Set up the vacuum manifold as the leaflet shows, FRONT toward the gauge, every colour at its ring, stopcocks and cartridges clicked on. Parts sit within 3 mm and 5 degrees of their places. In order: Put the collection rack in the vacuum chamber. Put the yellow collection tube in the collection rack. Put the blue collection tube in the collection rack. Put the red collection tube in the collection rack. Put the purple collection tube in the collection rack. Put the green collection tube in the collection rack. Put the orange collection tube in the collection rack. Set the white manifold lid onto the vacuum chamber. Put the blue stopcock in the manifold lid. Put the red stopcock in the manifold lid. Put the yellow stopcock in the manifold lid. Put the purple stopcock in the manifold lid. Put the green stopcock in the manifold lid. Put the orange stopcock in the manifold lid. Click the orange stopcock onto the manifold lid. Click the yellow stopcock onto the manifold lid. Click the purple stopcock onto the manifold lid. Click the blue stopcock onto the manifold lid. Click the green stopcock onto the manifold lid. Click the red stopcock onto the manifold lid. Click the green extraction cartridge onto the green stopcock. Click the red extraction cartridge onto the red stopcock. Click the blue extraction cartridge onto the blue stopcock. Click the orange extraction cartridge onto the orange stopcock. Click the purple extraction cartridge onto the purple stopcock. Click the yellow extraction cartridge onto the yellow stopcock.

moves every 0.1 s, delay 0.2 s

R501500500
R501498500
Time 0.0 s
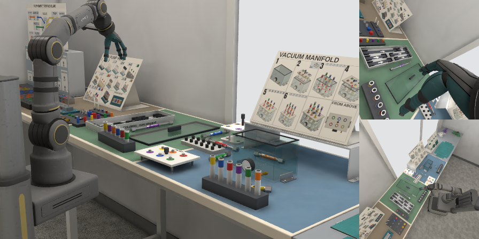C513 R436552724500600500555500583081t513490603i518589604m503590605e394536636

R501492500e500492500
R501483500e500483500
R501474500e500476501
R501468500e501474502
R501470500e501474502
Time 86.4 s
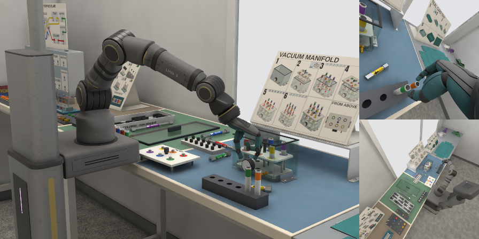C513 R544605577500600500596500474016t513519604i513559605m506536562e454533618

R501508501
R502517501
R502523501
R501522501
R500516501
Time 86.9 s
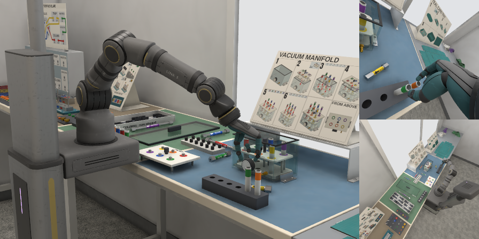C513 R545609577500600500596500474016t513519604i513559605m506536562e455534617

hold
hold
Rt500503500i500498500
Rt500505500i500496500
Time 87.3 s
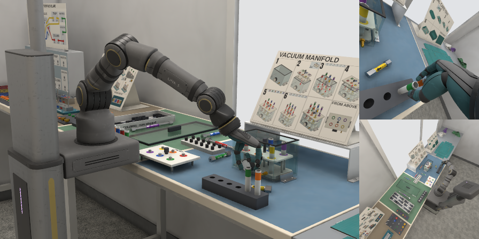C513 R545614577500600500596500474016t513519604i513559605m506536562e455536616

hold
Rt500504500i500496500
Rt500503500i500496500
Rt500503500i500496500
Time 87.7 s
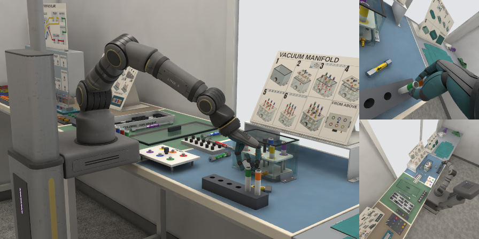C513 R545614577500600500596500474009t513524604i513555605m506536562e455536616

Rt500504500i500496500
Ri500496500
Rt500502499i500497499
Rt500506498i501493498m500500498
Rt501511496i502489496m500500497
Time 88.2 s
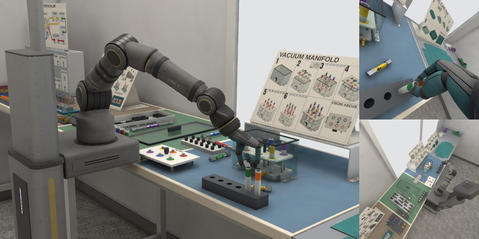C513 R545614577500600500596500474005t513526605i513552606m506536562e455536616

hold
R501499501t501512496i502489496m500500497
R501493501
R501487501t501511497m500500497
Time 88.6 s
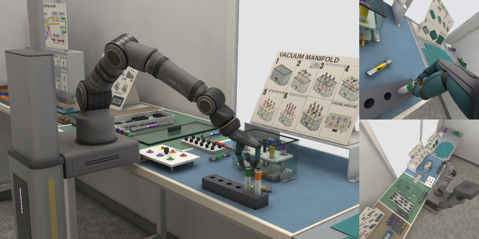C513 R545614577500600500596500474004t513527604i513551605m506537559e455536616

R500478500
R500473500
R500475500m500500497
R500481501
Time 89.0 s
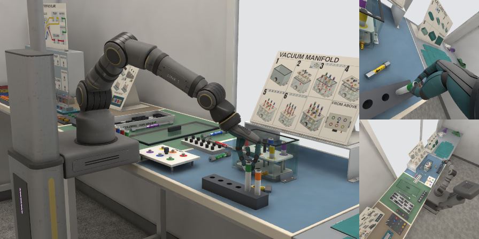C513 R545608577500600500596500474004t513527604i513551605m506537556e454534617

R501489501
hold
R501498501m500501499
R500499501
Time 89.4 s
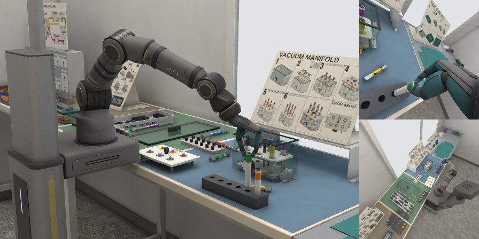C513 R545603577500600500596500474004t513527604i513551605m506537554e454532619

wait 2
R501489503
R503478507
R509467521500502500500
R515463538500504500500
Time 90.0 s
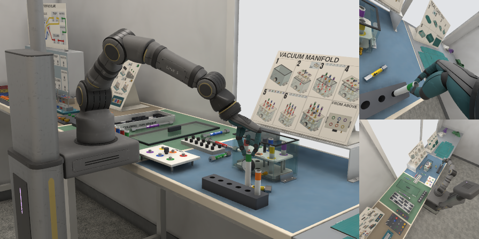C513 R545601577500600500596500474004t513527604i513551605m506538553e454531620

R521466557500506500500
R524472570500507500500
R524477578499507500500
R523479581499507500500
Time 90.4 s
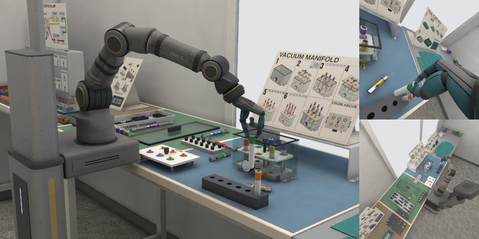C513 R550590591500600500595500469004t513527604i513551605m506538553e456525631

R521479582499507500500
R520481582500508500500
R518484582500508500500e509498531
R516490582500508500500
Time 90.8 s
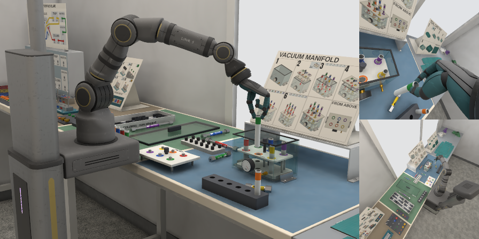C513 R559582618500600499592499461004t513527604i513551605m506538553e459521645

R512502575500507500500
R510514566500506500500
R506529549500505500500
R504538534
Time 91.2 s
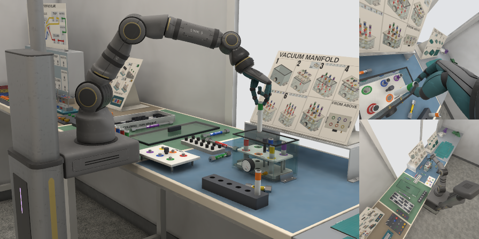C513 R564580645500600499588499453004t513527604i513551605m506538553e463522654

R502539518
R501532508500501500500
R500519502
hold
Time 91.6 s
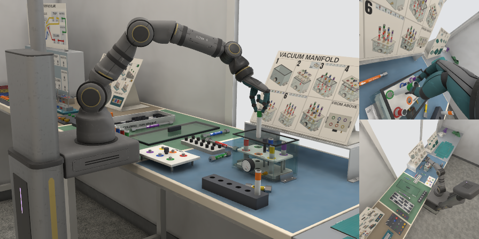C513 R566592656500600498587499450004t513527604i513551605m506538553e467525658

hold
hold
hold
R501505499
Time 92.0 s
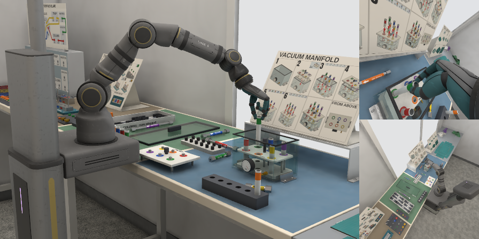C513 R566596656500600498586499449004t513527604i513551605m506538553e468525659

R501512499
R501521499t502512496
R500527500
R500531500
R500531500
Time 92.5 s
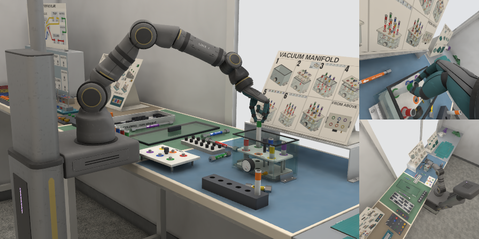C513 R566600656500600498586499449004t513527604i513551605m506538553e469526659

R500526500
R500520500
hold
hold
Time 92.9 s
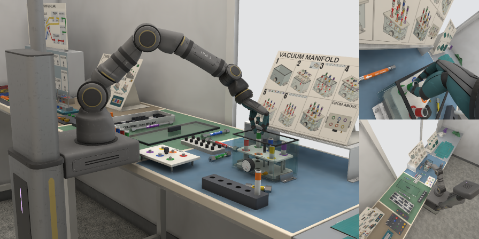C513 R566610656500600498586499449004t514528604i513551605m506538553e472529661

R500501500
hold
hold
Rt501506499i501495499
Rt500499500i500499500
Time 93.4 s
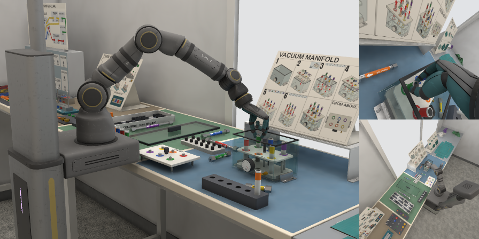C513 R566612656500600498586499450005t514527604i513552605m506538553e472529661

Ri500501500
Rt500498500i500501500
Ri500502500
Rt500499500
hold
Rt500499500i500501500m500499502
R500494500m500500505
R500484500t499499500i499501500m500500505
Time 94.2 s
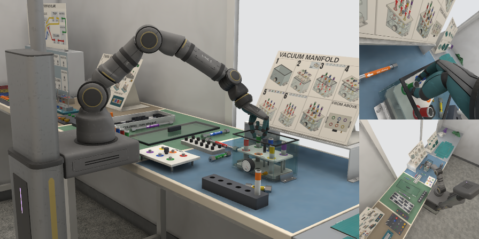C513 R566612656500600498586499450008t514525604i513554605m506537553e473530661

R500473497t499495500i499505500m500500502e491492492
R499463493500499500500m500499504e488489489
R497461481t500496500i500504500
R494466464500498500500m499500504
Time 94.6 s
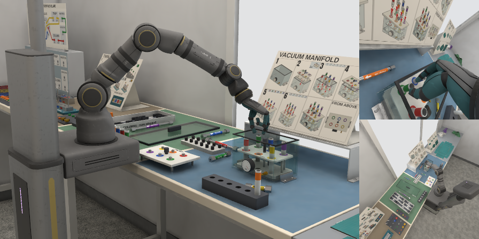C513 R566605655500600498586499450014t513521604i512558605m506537558e470527659

R492476446500497500500
R489486431501497500500
R488493423501497500500
R487496419500497500500
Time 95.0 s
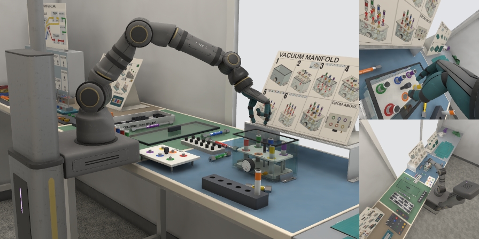C513 R563595639500600499588499452016t513520604i513560605m505537562e464523652

R487497418500496500500
R487497418500496500500
R487497418500496500500
R487497419500497500500
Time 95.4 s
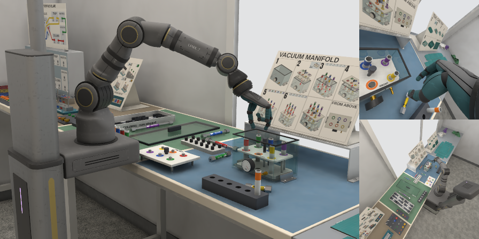C513 R558594611500600499590500456016t513520604i513560605m505537562e461524640

R487499421500497500500e495521456
R488503424500497500500
R489512434500497500500
R492522450
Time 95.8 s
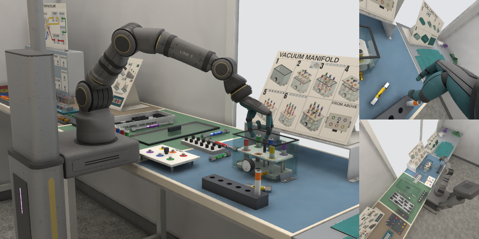C513 R553594584500600500591500459016t513520604i513560605m505537562e459530625

R495529469500498500500
R498528485
R500521496
R500512500
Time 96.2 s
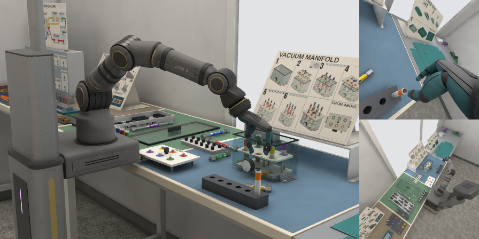C513 R550602570500600500592500462016t513520604i513560605m505537562e459538617

hold
hold
hold
hold
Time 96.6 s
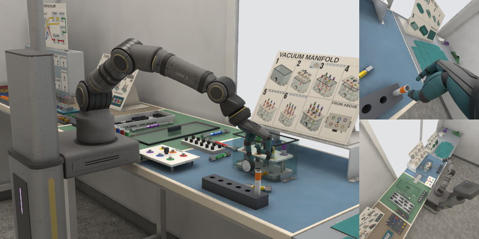C513 R550605570500600500592500462016t513520604i513560605m505537562e460539616

hold
hold
R501499502
hold
hold
R500500501
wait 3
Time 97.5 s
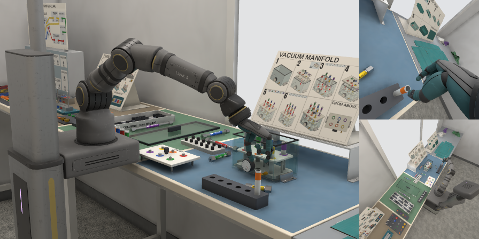C513 R550605570500600500592500462016t513520604i513560605m505537562e460539616

R500508501
R500517500
R500523500
R500522500
R501515501
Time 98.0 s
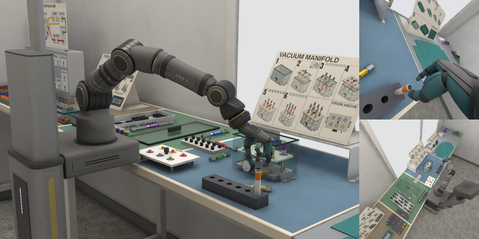C513 R550610570500600500592500462016t513520604i513560605m505537562e460541616

hold
hold
R500500501t500502500i500497500
Rt500505500i500495500
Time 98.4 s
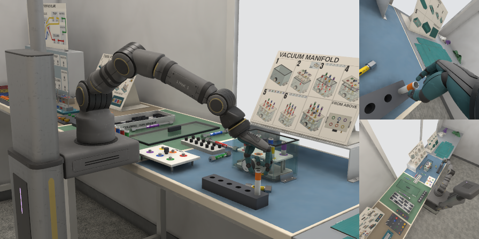C513 R550614570500600500592500462016t513520604i513560605m505537562e461542615

Ri500495500
Rt500504500i500494500
Rt500503500i500494500
Rt499503500i500494500
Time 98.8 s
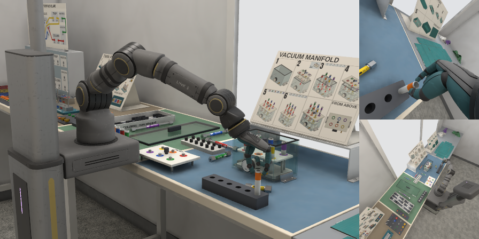C513 R550614570500600500592500462009t513524604i513555606m505537562e461542615

Rt500503500i501494500
Rt500502500i501496499
Rt501507498i501492497m500500499
Rt501512496i501489495m500500497
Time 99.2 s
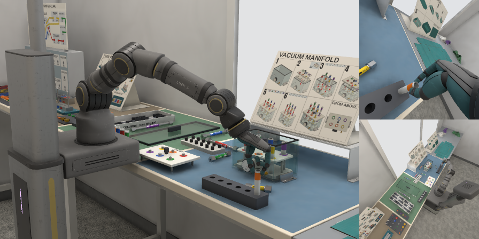C513 R550614570500600500592500462006t513525605i513550606m505537562e461542615

R500499501i502489496
R500493501t501513496i502488496m500500497
R500486501m500500497
R500478501
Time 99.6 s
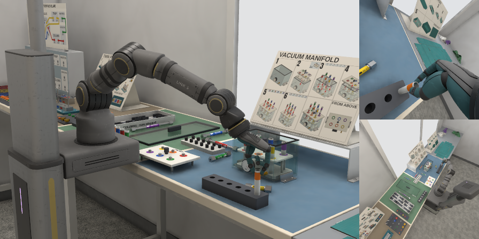C513 R550613570500600500592500462005t513526604i513549605m505537559e461542615

R500474501m500500497
R500475501
R501481501
R501489500t502513496m500500498
